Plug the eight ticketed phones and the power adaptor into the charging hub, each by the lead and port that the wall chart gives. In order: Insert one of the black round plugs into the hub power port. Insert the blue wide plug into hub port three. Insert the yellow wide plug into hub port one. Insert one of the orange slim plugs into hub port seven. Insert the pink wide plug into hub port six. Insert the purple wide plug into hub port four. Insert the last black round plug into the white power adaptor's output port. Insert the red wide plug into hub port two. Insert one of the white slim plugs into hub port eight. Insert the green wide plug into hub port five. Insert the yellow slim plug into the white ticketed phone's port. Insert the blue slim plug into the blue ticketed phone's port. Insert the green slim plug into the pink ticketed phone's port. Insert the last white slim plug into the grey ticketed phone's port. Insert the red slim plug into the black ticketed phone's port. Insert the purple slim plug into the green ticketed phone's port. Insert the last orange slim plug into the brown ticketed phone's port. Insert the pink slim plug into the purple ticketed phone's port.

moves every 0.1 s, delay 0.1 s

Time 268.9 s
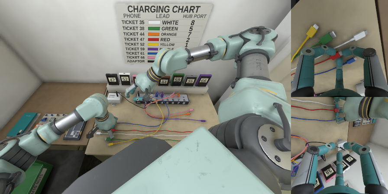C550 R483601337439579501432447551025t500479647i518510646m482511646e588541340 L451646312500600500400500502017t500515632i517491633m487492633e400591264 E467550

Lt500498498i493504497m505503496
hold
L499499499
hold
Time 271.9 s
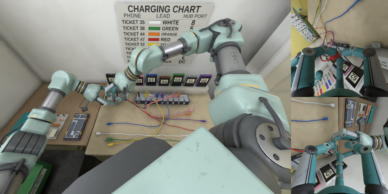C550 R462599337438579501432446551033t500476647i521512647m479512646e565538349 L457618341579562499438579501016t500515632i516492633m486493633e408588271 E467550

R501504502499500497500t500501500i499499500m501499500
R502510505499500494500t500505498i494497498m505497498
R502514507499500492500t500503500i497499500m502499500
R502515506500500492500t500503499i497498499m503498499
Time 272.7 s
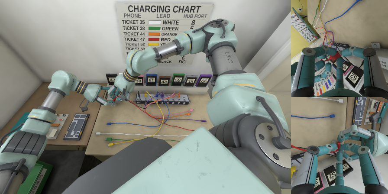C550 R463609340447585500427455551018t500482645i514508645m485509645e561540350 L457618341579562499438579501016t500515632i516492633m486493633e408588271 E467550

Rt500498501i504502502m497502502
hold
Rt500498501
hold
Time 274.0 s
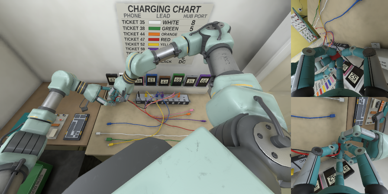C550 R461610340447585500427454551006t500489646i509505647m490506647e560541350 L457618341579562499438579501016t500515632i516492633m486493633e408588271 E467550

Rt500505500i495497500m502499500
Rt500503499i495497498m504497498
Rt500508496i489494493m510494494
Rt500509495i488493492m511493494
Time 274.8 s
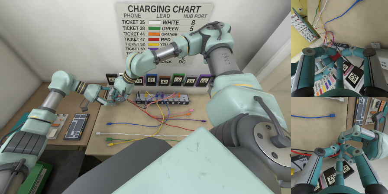C550 R461610340447585500427454551001t500492647i507504648m492504647e560541350 L457618341579562499438579501016t500515632i516492633m486494633e408588271 E467550

Rt500511494i485491490 Lm505501497
Rt500512493i483490489m516491490
Rt500514492i481489487m518490488 Lt500499499i498501499m503501498
Lt500499500i499500500m500500501
Lt500502500i501499500m498499500
Lt500503500i502498500m497498500
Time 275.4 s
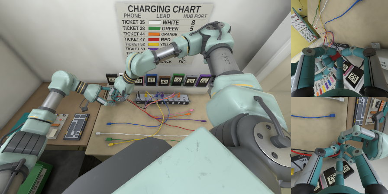C550 R461610340447585500427454551000t500493647i507505648m492504647e560541350 L457618341579562499438579501017t500516633i516492633m486494633e408588271 E467550

Lt500505500i503498500m496497500
Lt500505500i504497499m495496500
hold
Li501499500
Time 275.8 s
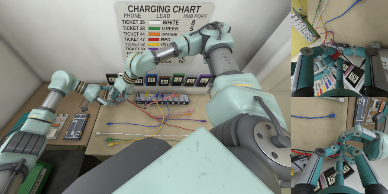C550 R461610340447585500427455551000t500493647i507504648m492504647e560541350 L457618341579562499438579501027t500521633i520489633m482491633e408588271 E467550

Li499500500
hold
L499497498
L496495498
R502498499500502500500 L489493498
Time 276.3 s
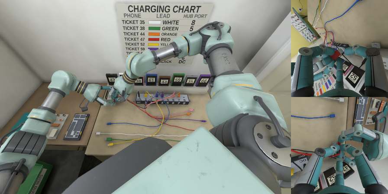C550 R461610340447585500427454551000t500493647i507505648m492504647e560541350 L457618341579562499438579501029t500522632i519489633m480489633e408588271 E467550

R505497501499506499500 L482494498
R511494504498512496500e501489499 L478495498
R518491507496520493500 L478497498
R524488510495526491500 L482498497500500501500
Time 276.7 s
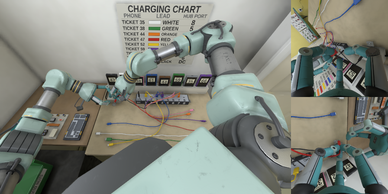C550 R465609342450587504433458561000t500493647i507505648m492504647e561538350 L450617341579562499438579501029t500522632i519489633m480489633e405585270 E467550

R527488511494530491500 L488500493500500503500
R527488512495530491500 L492501487500500508500
R528488512494530490500 L492502480501499514500
R529489513494530490500 L490502474501499519500e480505482
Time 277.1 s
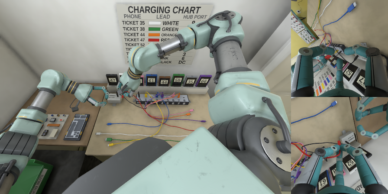C550 R475606347463592514455470584000t500493647i507504648m492504647e563531348 L446618338573568499432573501029t500522632i519489633m480489633e401586267 E467550

R531492514494530490500 L489503470500499521500e479502482
R533495516495530490500 L489504469500499521500
R536498518495530490500 L489504469500500522500
R538500520494530490500 L488504470500500522500
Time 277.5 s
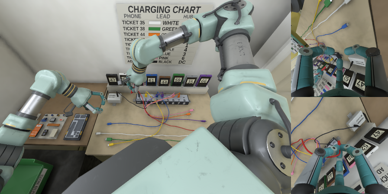C550 R487604354480597517486480597000t500493647i507504648m492504647e565525347 L442620328554584500416554500029t500522632i519489633m480489633e393586261 E467550

R540502519494530490500e506496497 L488504470500500522500
R540503519494530490500e506500498 L488505470500499521500
R539505519495530490500e507507500 L489505470500499521500
R533514517495529490500e501515504 L489505470500499522500
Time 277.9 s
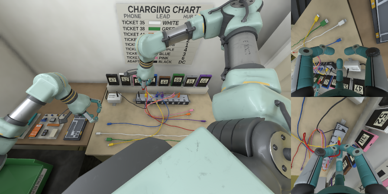C550 R501606361498599514520487597000t500493647i507504648m492504647e569525345 L437622318529596501404529499029t500522632i519489633m480489633e387582256 E467550

R525528512495526491500 L489505470500500522500
R515537507496521493500 L490504473500500520500
R507537503497514495500 L491504478499500516500
R501527500499508497500 L494502485499500511500
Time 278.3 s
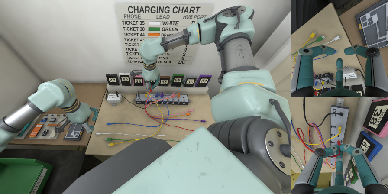C550 R508617365510599507544489589000t500493647i507504648m492504647e566531347 L433625309505600501400505499029t500522632i519489633m480489633e384576255 E467550

L496500491
hold
R500499498
hold
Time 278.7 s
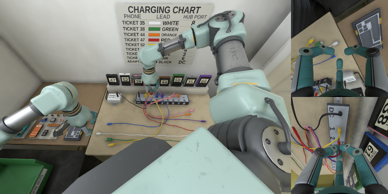C550 R509621365511599507547489588000t500493647i507504648m492504647e565533348 L432625307500600500400500499029t500522632i519489633m480489633e384575255 E467550

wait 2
L500499499
L501499499
hold
L501499499
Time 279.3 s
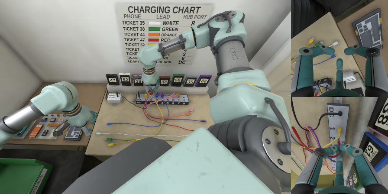C550 R509621365511599507547489588000t500493647i507504648m492504647e565533348 L432625307500600500400500499029t500522632i519489633m480489633e384575256 E467550

R500498498500501500500
hold
hold
R500502499501502500500
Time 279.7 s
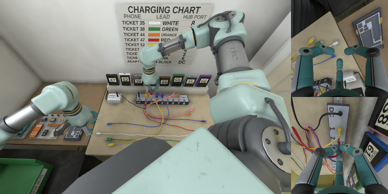C550 R509621365511599506548489587000t500493647i507504648m492504647e565533348 L432625307500600500400500499029t500522632i519489633m480489633e384575256 E467550

R500506499501503501500
R501509499501504501500
R501508500501503501500
R501507500501502501500
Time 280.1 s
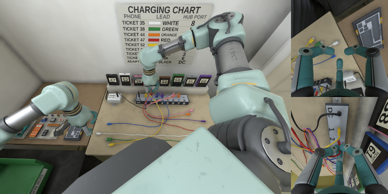C550 R509624365511599507551489585000t500493647i507504648m492504647e565535348 L432625307500600500400500499029t500522632i519489633m480489633e384575256 E467550

R500506499
R500505498
R499503498
R499502498
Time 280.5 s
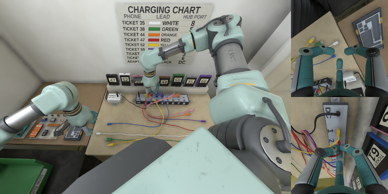C550 R509626365510599507552489585000t500493647i507504648m492504647e565536349 L432625307500600500400500499029t500522632i519489633m480489633e384575256 E467550

R500502499
R500502499
hold
hold
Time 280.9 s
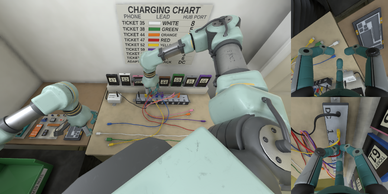C550 R509627365510599507552488585000t500493647i507504648m492504647e565536349 L432625307500600500400500499029t500522632i519489633m480489633e384575256 E467550

R500503498
R500505498500501500500
R501506498
R501508498
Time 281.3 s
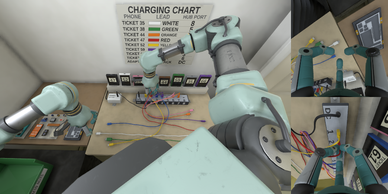C550 R509627365510599508552488584000t500493647i507504648m492504647e565537349 L432625307500600500400500499029t500522632i519489633m480489633e384575256 E467550

R501509498
R501510498
R501509499
hold
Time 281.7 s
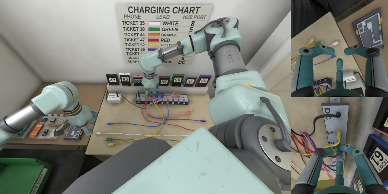C550 R509629366510599508552488584000t500493646i507505647m492504647e564538350 L432625307500600500400500499029t500522632i519489633m480489633e384575257 E467550

hold
hold
R501503498t500513493 L500502500t500496500i496502500m504502500
R501500498t500507495i488493491m511494492 L501506500t500498499i497501498m503501498
Rt500495499i501500497m499500498 L501510499t500497500i497501500m503501500
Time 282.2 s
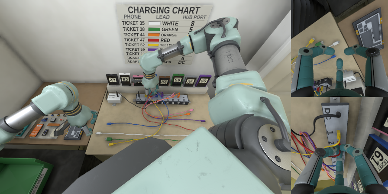C550 R509629366510599508552488584000t500493646i507505647m492504647e564538350 L432626307500600500400500499025t500520632i518490633m482490633e384576257 E467550

R501498499t500488500i510505499m491505500 L501512499t500499500i498501499m502501499
R500492498t500486501i512506500m490506501 L501513498t500497499i496503498m504502498
R500481497500499500500t500487501i511506501m489507501 L502513498t500501500i499501500m501501500
R499463493501495501500t500495501i505503501m492506501 L502513498t500498499i497502499m504502498
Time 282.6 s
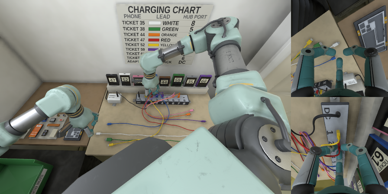C550 R509628365510599507552489584019t500481646i515509646m485508646e565536348 L432630307500600500400500499019t500518632i515492631m485492631e385579255 E467550

R498448488503489503500t500500501m494504500 L502513498500499500500t500501501i502499502m499499501
R491446481505481506500t500502500m499500500 L501513498t500500501
R484456476507474509500m502499500 L501514498e506516498
R476471474507470510500m503498500 L501514498e507517498
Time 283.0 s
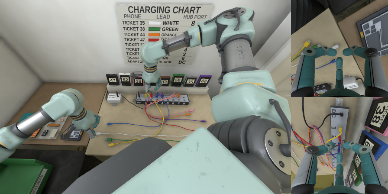C550 R507612361504599512540487591028t500479647i518511647m479512646e572529345 L433636307500600500400500498019t500518632i515491632m485491632e386583254 E467550

R472483475508468511500 L501514499
R469489476508468511500 L501512500
R469491476508467511500 L500511500
R469492476508467511500 L501513499
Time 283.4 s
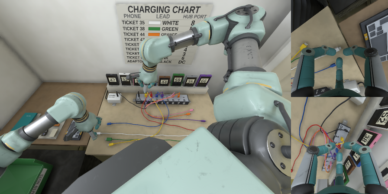C550 R497605353484597520505481598026t500479647i518511647m482510646e574530345 L433640307500600500400500498020t500518633i516491633m485491632e388588254 E467550

R469492476508468511500 L500515498
R469494476508468511500 L500515498
R468496476508468511500 L500511498
R468498476508467511500
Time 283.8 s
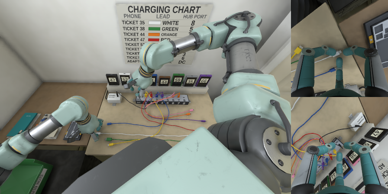C550 R485603345465592519470470591025t500479647i518511647m482510646e574535346 L433646307500600500400500498020t500518633i516491633m485491632e389591252 E467550

R468499476508468511500
R468499476508468512500
R468499476508469511500e489514505
R473500480507473510500e489510504
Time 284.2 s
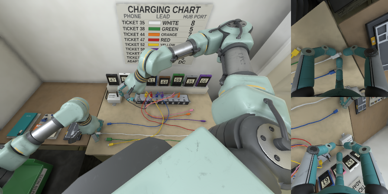C550 R474603337447584510443456570025t500479647i518511647m482510646e571541348 L433647307500600500400500498020t500518633i516491633m485491632e390592252 E467550

R479499484505479507500e492508504
R488499490503487505500e496505502
Re497503501
hold
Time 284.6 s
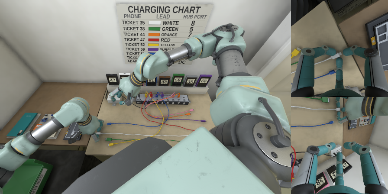C550 R467603332439579501432447552025t500479647i518511647m482510646e569542348 L433647307500600500400500498020t500518632i516491633m485491632e390592252 E467550

hold
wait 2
Lt500495500i496502500m504502500
hold
Lt500495500i496502500
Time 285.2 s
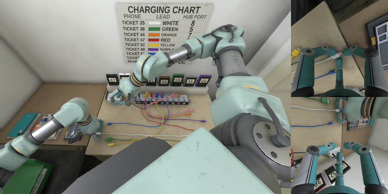C550 R467603332439579500432447551025t500479647i518511647m482510646e569542348 L433647307500600500400500498017t500516632i515492633m486492632e390592252 E467550

Lt500496500i496502500m504502500
Lt500496500i500499500m499500500
Lt500501500i499500500m501500500
Lt500499498i496502497m504502497
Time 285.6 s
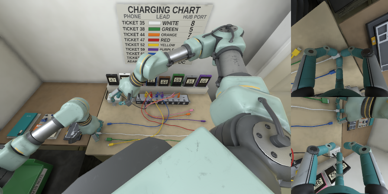C550 R467603332439579500432447551025t500479647i518511647m482510646e569542348 L433647307500600500400500498012t500512633i513493633m487493633e390592252 E467550

Lt500499498i494503497m505503497
Lt500498498i495503497
hold
hold
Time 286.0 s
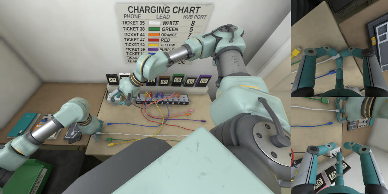C550 R466603332439579500432447551025t500479647i518511647m482510646e569542348 L433647307500600500400500498011t500512631i513493633m487493632e390592252 E467550

R496498498t500496500i503502500m497502500 L499496499t500499500
R492498498 L499492499
R488498498 L500484501500500499500
R485498498 L501478505500500495500
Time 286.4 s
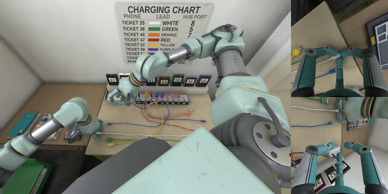C550 R465603332439579500432447551031t500476647i520512647m480512646e567542349 L433645307500600500400500498011t500512632i513494632m487494632e389590253 E467550

R484498498 L502474513500500488500
R483497498 L504473520500501481500
R483497499 L505474525500501476500
R483497498 L505476527501501474500
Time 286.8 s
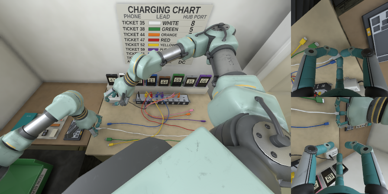C550 R460603332439579500432447551033t500475647i521512647m479512646e561542350 L435637312516599499401516498011t500512632i513494632m487494632e388587254 E467550

R483497498 L505478528501501474500
R483497498 L505479527501501474500
R484497498 L506480527500501474500i494501497m506501497
R484497499 L506480527500501474500
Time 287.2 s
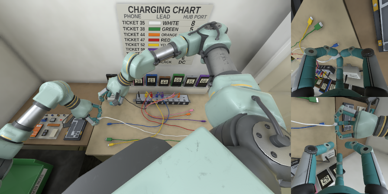C550 R454602332439579500432447551033t500475647i521512647m479512646e555541351 L438629323546589499411546500011t500512632i513494632m487494632e391588257 E467550

R484497498 L507480527500501474500
R484498499 L506480526501500475500
R486498498 L505483522501500479500
R490498498 L504487516501500484500
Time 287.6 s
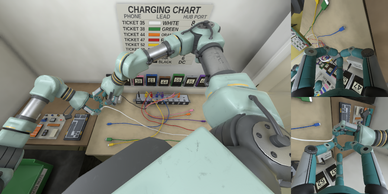C550 R448602332439579500432447551033t500475647i521512647m479512646e549541352 L440622332571571499429571501011t500512632i513494633m487494632e397587263 E467550

R494498498 L503491509500500490500
hold
hold
hold
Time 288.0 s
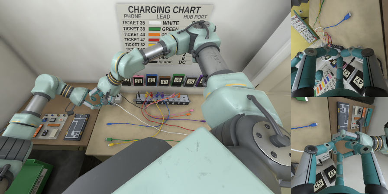C550 R446601332439579500432447551033t500475647i521512647m479512646e548541352 L442620336579562499438579501011t500512632i513494633m487494632e400586266 E467550

hold
L500499498
hold
R501499499 L500499497
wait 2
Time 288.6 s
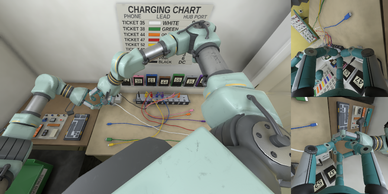C550 R446601332439579500432447551033t500475647i521512647m479512646e548541352 L441620336579562499438579501011t500512632i513494633m487494632e400586266 E467550

R500499498
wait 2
R500505501501501497500t500501499i498499499m501499499
R501511504501501494500t500506498i493496497m507496497
R501515506502501492500t500501500i498499500m501499500 Lt500500501i493500496m506500496
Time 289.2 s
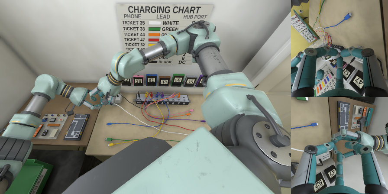C550 R446603333441581501431449551029t500477646i519511646m481511646e547541352 L441620336579562499438579501011t500512632i513494633m487494632e400586266 E467550

R501515506501501492500t500505499i494496498m506496498
R499515505t500508497i489494495m510494495
R499516504t500500501i499500500m500500501 Lm506500497
R497514501t500503499i496498499m503498499
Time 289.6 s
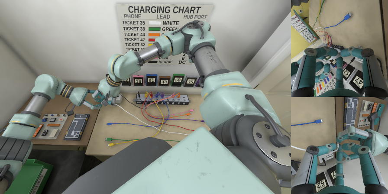C550 R446609335447585502428453552012t500484644i511507643m488506643e543542352 L442620336579562499438579501011t500512632i513493632m487493632e400586266 E467550

R496511500t500496503i507504504m494504504 Lt500500499
R496505499501500500500
hold
Rt500499500 Lt500498499i495502497m505502497
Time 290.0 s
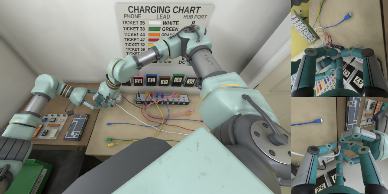C550 R445612336447585503428453551023t500480647i517510646m484509646e542544352 L442620336579562499438579501011t500512631i512493632m487493632e400586266 E467550

hold
Rm498501501
Rt500504500i496498500m502499501 Lt500499499
Rt500505500i496497500m503498500
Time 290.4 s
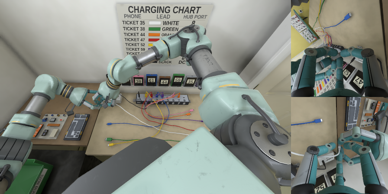C550 R445612336447585503428453551023t500480646i517510647m483510647e542544352 L441620336579562499438579501011t500511632i512494632m487494632e400586266 E467550

Ri496497500m504498500
R500499498t500505500i495497500m505497500
Rt500505500i495497500
Rt500505500i495497500m504497500
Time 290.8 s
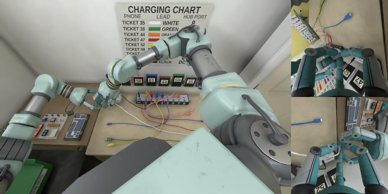C550 R445612336447585503428453551011t500487647i512507647m488507647e542544352 L442620336579562499438579501011t500512631i512494632m487494632e400586266 E467550

Rt500505500i495497500m505497500
Rt500505500i495497500m505497500
Rt500499500i495497500m501500500
Rt500506498i492496496m508495496
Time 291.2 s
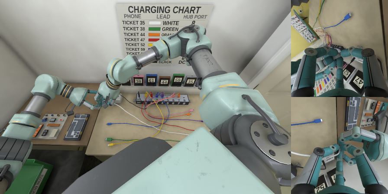C550 R445612336447585503428453551004t500490647i508505648m491505648e542544352 L441620336579562499438579501011t500512632i513494632m487494632e400586266 E467550

Rt500508496i490494494m510494494
Ri491495494
Rm509495495 L500498499
Rt500508496i490494494m509495495
